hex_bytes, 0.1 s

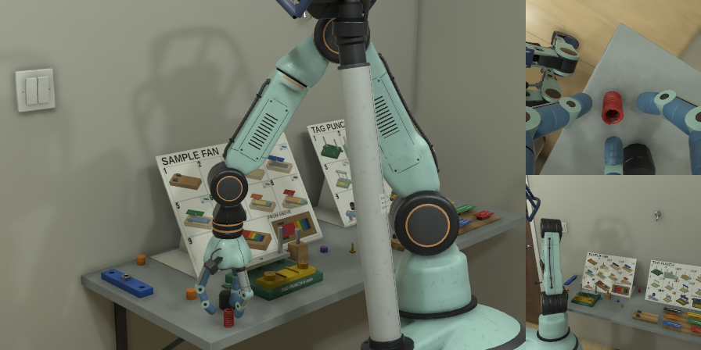R -71 642 1449, -1 100 0, -67 -1 74, 46, tips 0 -30 147, 27 16 147, -27 16 147. Base. Camera 685, 0 25 97, 100 0 0

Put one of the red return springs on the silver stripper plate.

8007FF820800800800D3280083B7FB7C57DE7F582B7E27FC800800800
